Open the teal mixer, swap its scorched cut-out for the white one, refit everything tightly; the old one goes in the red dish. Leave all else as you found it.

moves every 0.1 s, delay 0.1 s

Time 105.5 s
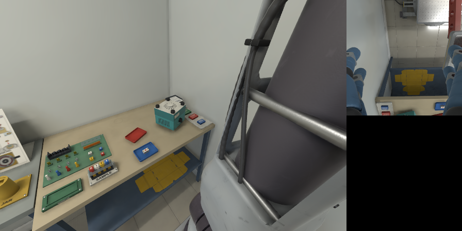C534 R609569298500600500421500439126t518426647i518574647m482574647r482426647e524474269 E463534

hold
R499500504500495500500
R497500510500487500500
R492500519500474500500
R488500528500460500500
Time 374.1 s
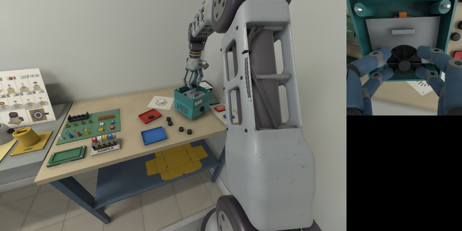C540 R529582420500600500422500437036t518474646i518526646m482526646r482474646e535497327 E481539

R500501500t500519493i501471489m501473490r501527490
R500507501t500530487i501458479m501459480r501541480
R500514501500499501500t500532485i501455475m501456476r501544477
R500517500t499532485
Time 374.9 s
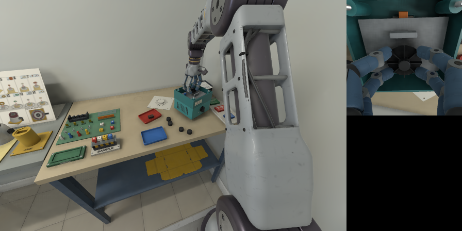C540 R529590420500600500423500437034t519475646i518526646m482525646r482475646e535498329 E481539

R500505500
R500505500
R500505500
hold
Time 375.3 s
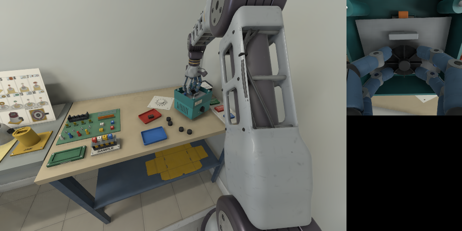C540 R529592420500600500423500437034t519475646i518526646m482525646r482475646e535499330 E481539

hold
hold
R500502500
R500505500
R500509500
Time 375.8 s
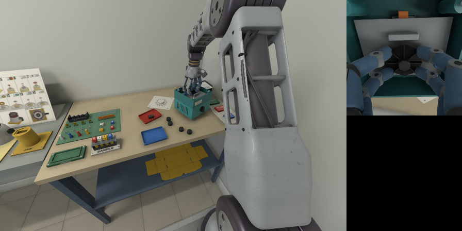C540 R529593420500600500423500437034t519475646i518526646m482525646r482475646e535499330 E481539

R500514499
R500519499
R500522500
R500523500
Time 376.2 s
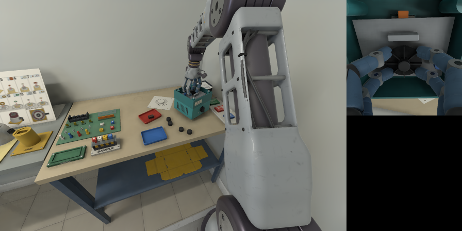C540 R529594420500600501423501437034t519475645i518525645m482525645r482475645e535499330 E481539

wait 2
R500512499
R500503499
R500500499
R500499499
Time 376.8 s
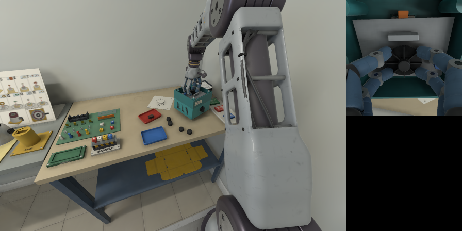C540 R529593420500600500423501437034t519475645i518525645m482525645r482475645e535499330 E481539

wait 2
Rt500517494i500475491m500476491r500525491
R500500500t500501500i500499500m500499500r500501500
Rt500499500i500500501m500500501r500500501
Ri500500499m500501500r500500499
Rt500500499i500500499r500500499
Rm500500499
Rt500496500i500504500m500504500r500496500
Rt499492501i500507501m500508500r500493501
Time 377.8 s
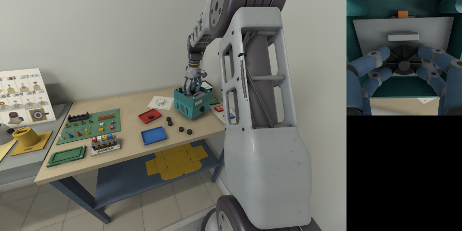C540 R529593420500600500423500437040t519472645i518528645m482528646r482472646e535499330 E481539

Rt499492501i500507501r500492501
Rt500496501i500504501m500504501r500496501
R500499500t500500501i500501500
R500491500t500501500
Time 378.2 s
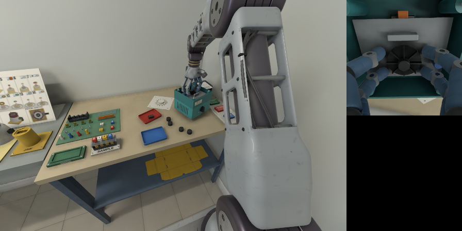C540 R529593420500600500423500437054t518464646i518535646m482535646r482466646e535499330 E481539

R500482500
R500474500
R500473500r500501500
R497482501500499500500
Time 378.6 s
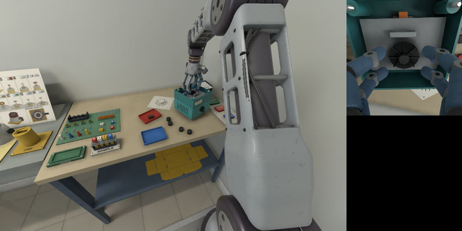C540 R529586420500600500423500437053t518465646i518535646m482535647r482465647e535498328 E481539

R492494504500498500500
R478500510500493500500
R463500517500488500500
R453500522500483500500
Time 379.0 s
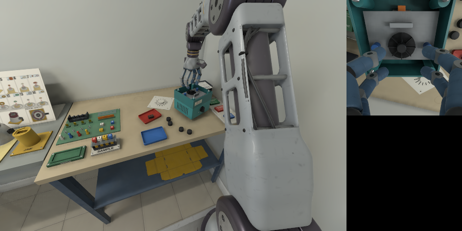C540 R524582422500600500426500433053t518465646i518535646m482535647r482465647e533498329 E481539

R449500524500479500500
R447501524500477500500
R446504524500477500500
R448514524500478501500
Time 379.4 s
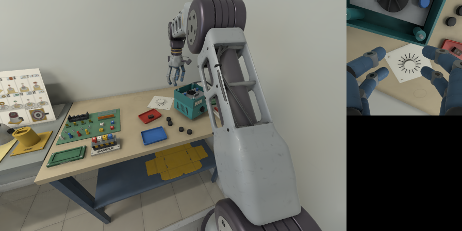C540 R503582432501600500448500414053t518465646i518535646m482535647r482465647e522511339 E481539

R452528523500480501500
R464543517500485500500
R476553511501490500500
R489554506501494501500
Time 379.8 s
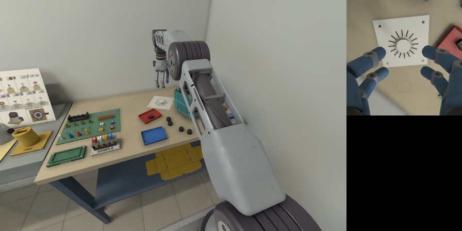C540 R483593441501600499475499403053t518465646i518535646m482535647r482465647e511533351 E481539

R497550502
R500536500
R500522500
R500509500
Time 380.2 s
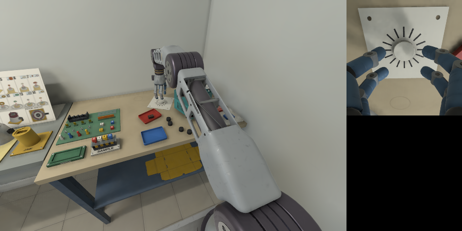C540 R480614442500600500480500402053t518465646i518535646m482535647r482465647e509539353 E481539

hold
hold
hold
hold
R500506500t500503500i500497501m500496500r500504500
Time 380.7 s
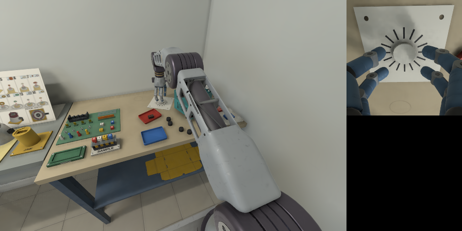C540 R480616442500600500480500402053t518465646i518535646m482535647r482465647e509539353 E481539

R500513500t500505500i500496501m500495500r500505500
R500517500i500495500m500495500r500505500
R500516500500501500500t500505500i500495500m500495500r500505500
R500513500t500504499i500493498m500493498r500507498
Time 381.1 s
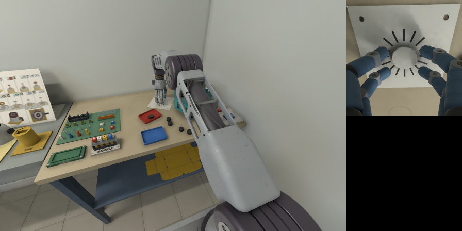C540 R480621442500600500480500402044t518470646i518530647m482530647r482470647e509540353 E481539

R500508500t500515496i500478493m500478493r500522493
Rt500501500i500499500m500499500r500502500
Rm500505502r500495502
Rt500494502i500508503m500508503r500493502
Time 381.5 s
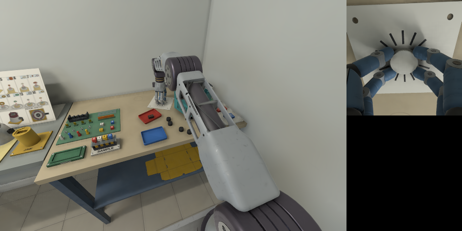C540 R480624442500600500479500402030t518476645i518522645m482522645r482478645e509542354 E481539

Rt500497501i500504501m500504501
Rt500501501i500500501m500500501r500500501
R500501500t500505500i500495500m500495500r500505500
R500500500t500506500
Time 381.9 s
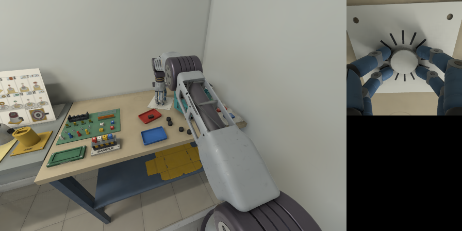C540 R480624442500600500479500402037t518473647i518526647m482526647r482473647e509541354 E481539

Rt500506500i500495500m500494500r500506500
Rt500505500i500495500m500495500r500506500
Rt500505498i500494498m500494498r500506498
Rt500511495i500485494m500485494r500514494
Rt500516493i500476490m500476490r500523490
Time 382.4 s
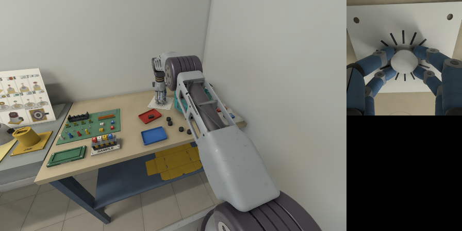C540 R480624442500600500479500402027t518479647i518522647m482521647r482479647e509541354 E481539

Rt500517493i500476490m500476490r500523490
hold
hold
Rr500522491
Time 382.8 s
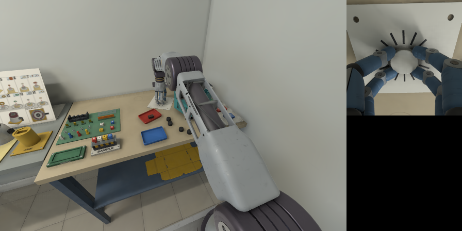C540 R480624442500600500479500402024t519480646i518520646m482519646r482480646e509541354 E481539

hold
R500499500
hold
R500499500
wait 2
R500488500
R500475500
R500457500
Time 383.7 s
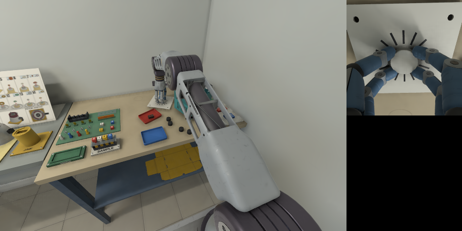C540 R480620442500600500479500402024t519480646i518520646m482519646r482480646e509541353 E481539

R500445500
R500436500500501500500
R501438499500504500500
R509441492499517500500
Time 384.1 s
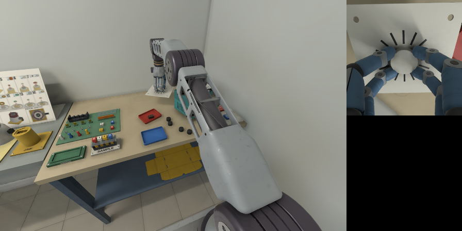C540 R480597442500600500478500403024t519480646i518520646m482519646r482480646e509536352 E481539

R518448484499530500500
R526466477500533500500
R529485473500530499500
R531494471500527499500
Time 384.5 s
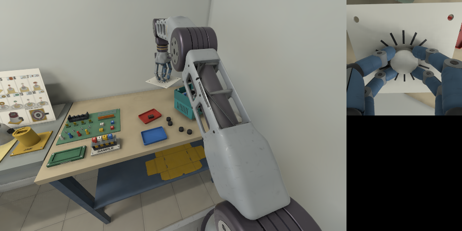C540 R489578435500600500441500419023t519480646i518520646m482519646r482480646e514522345 E481539

R535497468500520500500
R539498465500511500500
R532499471499505500500
R520500481
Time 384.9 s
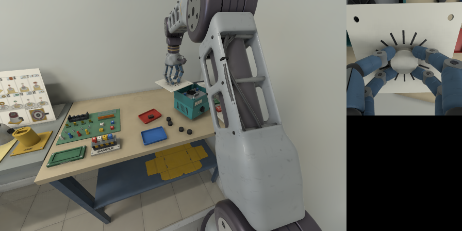C540 R504577421500600501423501437023t519480646i518520646m482519646r482480646e523501331 E481539

R510501491
hold
R500500500
hold
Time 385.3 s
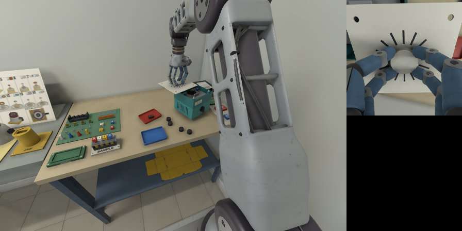C540 R507577418500600500422500437023t519480646i518520646m482519646r482480646e526496326 E481539

R500500500
R507500500
R517500500500499500500
R533499500
R544499500
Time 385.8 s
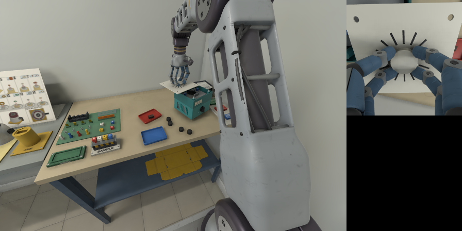C540 R511577418500600500423500437023t519480646i518520646m482519646r482480646e527496326 E481539

R544499500
R536500499
R522502499
R510503500
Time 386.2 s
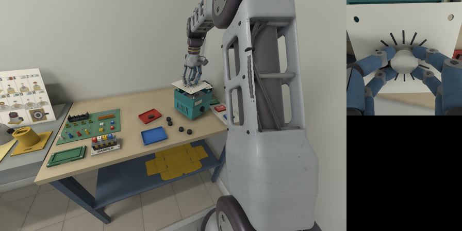C540 R528577417500600500423500436023t519480646i518520646m482519646r482480646e535494325 E481539

R503511500
R501517500
R500517500
R499511500
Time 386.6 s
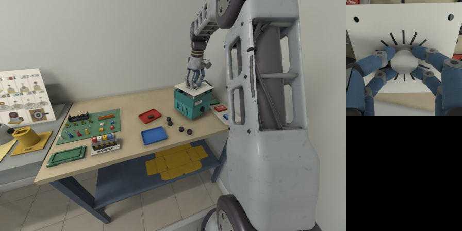C540 R531582417500600500423500436023t519480646i518520646m482519646r482480646e536495325 E481539

R500507500
R500506500i501477490m501477490r501522491
R500504500i501477490m501477490r501522491
R500503500i501477490m501477490r501522491
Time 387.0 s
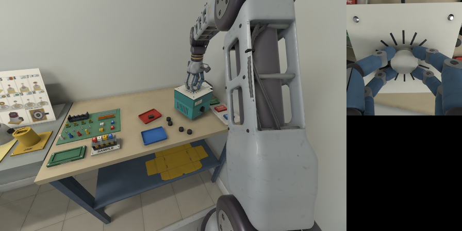C540 R531586417500600500423500436023t519480646i518520646m482519646r482480646e536496326 E481539

R500501500i501477490m501478490r501522491
Ri501477490m501478490r501522491
Ri501477490m501478490r501522491
Rt499516494i501477490m501478490r501522491
R500500500t499513495i501481493m501482493r501518493
Rt500505499i500493498m500493498r500507498
